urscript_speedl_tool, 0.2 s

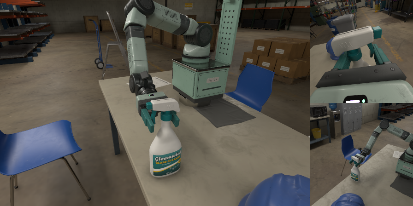R 22 279 429, 35 21 -91, -93 0 -36, 66. Camera 481, -1 45 90, 100 1 0

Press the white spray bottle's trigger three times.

speedl(in_tool([-0.001, -0.010, 0.001, 0.00, 0.00, 0.00]), a=5)
rq_move(133)
